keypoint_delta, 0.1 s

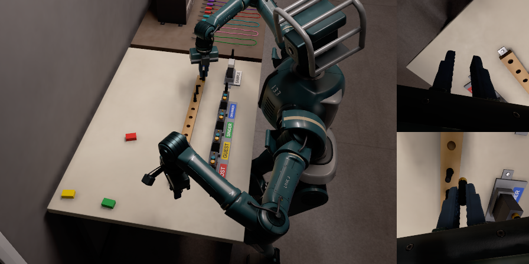R 32 1006 1222, 1 100 0, 99 -1 16, 10. L -59 940 599, -1 100 0, -42 -1 91, 23. Base. Camera 1995, 1 75 66, 100 -1 0

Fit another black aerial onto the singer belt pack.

R516487461513500492487500507 L500500500 B500500500
